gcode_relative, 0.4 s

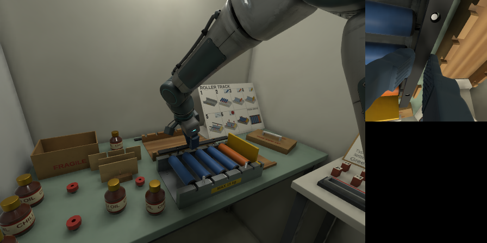R 594 -83 88, 28 -39 -88, 95 -2 31, 17. Base. Camera 117 223 377, 82 -46 -34, -48 -88 3

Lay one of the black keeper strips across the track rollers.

G91 G1 X0.1 Y0.3 Z-17.5 A0.0 B0.0 C0.0 S11.6
